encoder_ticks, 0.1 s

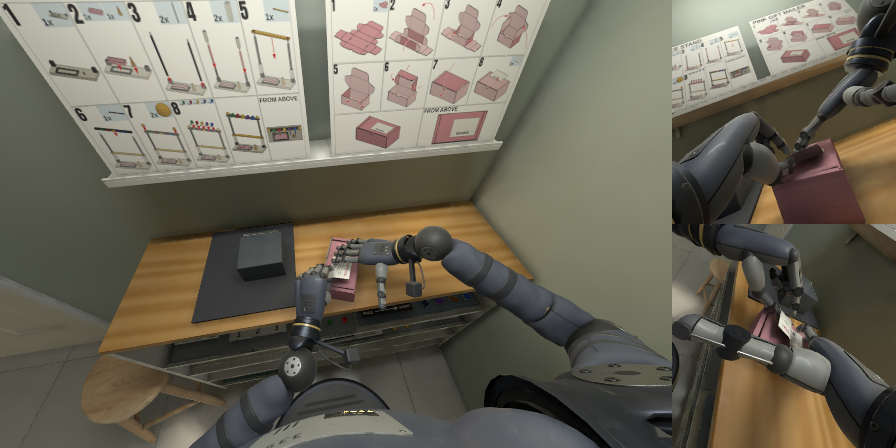R joints 16 49 -35 123 59 -60 -18, 421 -146 860, 9 4 -100, 46 88 7, 96, tips 122 2 32, 26 144 94, -4 146 108, -18 145 98, -38 123 85. L joints -8 17 -54 117 -82 -39 94, 413 -38 904, 76 -38 -53, -58 -1 -81, 1, tips 16 -33 123, 16 -55 125, 7 -43 68, -10 -41 61, -21 -40 55. Torso joints 713. Base. Head -9 49. Camera 126 -12 1422, 65 -10 -75, -15 -99 0
2232,2607,1655,3443,2714,1365,1844,96,122,2,32,26,144,94,-4,146,108,-18,145,98,-38,123,85,1962,2242,1430,3375,1117,1601,3120,1,16,-33,123,16,-55,125,7,-43,68,-10,-41,61,-21,-40,55,713,0,0,2048,1949,2603

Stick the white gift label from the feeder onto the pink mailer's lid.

2230,2602,1639,3427,2707,1354,1835,96,122,1,31,26,144,94,1,132,119,-18,144,98,-38,123,85,1963,2242,1431,3374,1120,1601,3119,2,15,-33,124,16,-54,125,7,-43,69,-10,-41,61,-21,-40,55,712,0,0,2048,1950,2602
